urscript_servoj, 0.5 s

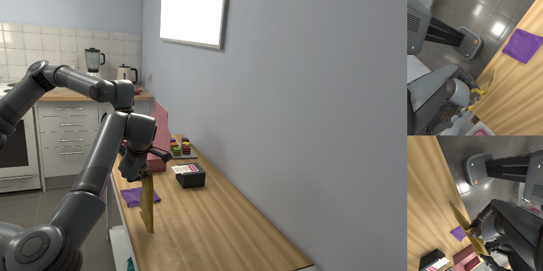R joints 74 61 -40 111 113 -84 -138, 552 -42 1062, 54 66 -53, -71 2 -70, 0, tips 15 42 124, 24 52 125, 6 53 126, -13 48 121. L joints 129 63 -98 106 132 -72 -133, 553 47 1085, 65 -33 -68, 71 -3 70, 0, tips 17 -42 123, 24 -55 124, 6 -52 125, -13 -48 121. Torso joints 535. Base. Camera 368 -857 1478, 39 86 -32, 92 -39 9
servoj([1.2853, 1.0672, -0.6902, 1.9291, 1.9677, -1.4747, -2.4055]) # right
rq_move(255) # right
set_thumb([0.015, 0.042, 0.124]) # right
set_index([0.024, 0.052, 0.125]) # right
set_middle([0.006, 0.053, 0.126]) # right
set_ring([-0.013, 0.048, 0.121]) # right
servoj([2.2536, 1.1071, -1.7152, 1.8474, 2.3039, -1.2486, -2.3184]) # left
rq_move(255) # left
set_thumb([0.017, -0.042, 0.123]) # left
set_index([0.024, -0.055, 0.124]) # left
set_middle([0.006, -0.052, 0.125]) # left
set_ring([-0.013, -0.048, 0.121]) # left
set_torso([0.535])
set_base([0.000, 0.000, 0.0000])

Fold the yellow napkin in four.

servoj([1.2864, 1.0673, -0.6788, 1.9281, 1.9885, -1.4842, -2.4078]) # right
set_thumb([0.022, 0.077, 0.106]) # right
set_index([0.022, 0.030, 0.115]) # right
set_middle([0.006, 0.039, 0.119]) # right
set_ring([-0.012, 0.048, 0.120]) # right
servoj([2.2616, 1.1063, -1.7076, 1.8456, 2.3142, -1.2659, -2.3036]) # left
set_thumb([0.021, -0.070, 0.109]) # left
set_index([0.023, -0.038, 0.116]) # left
set_middle([0.006, -0.041, 0.119]) # left
set_base([0.000, 0.000, -0.0001])
